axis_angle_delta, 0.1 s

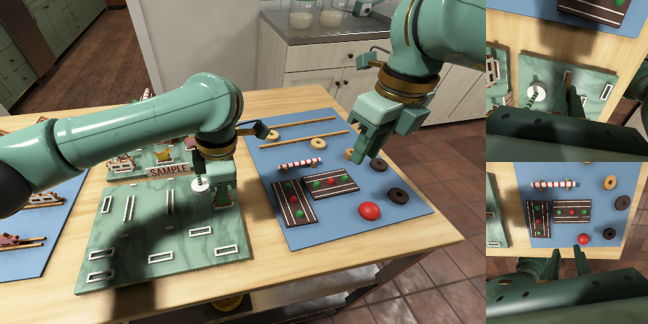R 419 -291 179, 1 0 -100, 26 -97 0, 26. L 464 -30 79, 0 0 -100, -100 0 0, 6. Base. Head -11 46. Camera 177 -16 459, 68 -14 -72, -20 -98 0

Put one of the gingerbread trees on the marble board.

right position: 0.0 0.0 0.0
left position: 0.1 0.0 -0.2; rotation: 0.02 -0.99 0.13 0.1; gripper: 0.6
base: 0.0 0.0 0.0
head: 0.1 0.0
